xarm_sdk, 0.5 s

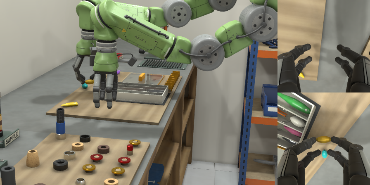R 655 -46 863, 3 -6 -100, 91 41 0, 34, tips 18 -25 146, 18 25 146, -18 17 144, -18 -15 144. L 544 237 870, 0 0 -100, 0 100 0, 63, tips 18 40 146, 18 -40 146, -18 -39 146, -18 39 146. Base. Camera 320 1562 1262, 9 -96 -26, -99 -10 3
right.set_servo_cartesian([654.9, -46.3, 862.6, 179.8, 3.6, 114.2])
right.set_gripper_position(228)
right.move_thumb(18.3, -24.6, 146.5)
right.move_index(18.4, 25.3, 146.3)
right.move_middle(-18.4, 16.5, 144.4)
right.move_ring(-18.4, -15.3, 144.1)
left.set_servo_cartesian([543.8, 236.5, 869.8, -179.9, 0.2, 179.9])
left.set_gripper_position(426)
left.move_thumb(18.4, 39.6, 146.4)
left.move_index(18.4, -39.6, 146.2)
left.move_middle(-18.4, -39.2, 146.3)
left.move_ring(-18.4, 39.3, 146.2)
base.move(0.0, 0.0, 0.0)

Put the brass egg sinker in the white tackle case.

right.set_servo_cartesian([534.0, -60.4, 870.5, 179.9, 3.6, 92.0])
right.set_gripper_position(132)
right.move_thumb(18.3, -22.6, 146.5)
right.move_index(18.4, 22.5, 145.7)
right.move_middle(-18.4, 20.8, 145.7)
right.move_ring(-18.4, -21.6, 145.9)
left.set_servo_cartesian([543.1, 236.3, 870.2, -179.9, 0.2, 179.9])
left.move_thumb(18.4, 40.4, 146.2)
left.move_index(18.4, -39.9, 146.1)
left.move_middle(-18.4, -39.3, 146.3)
left.move_ring(-18.4, 39.4, 146.1)
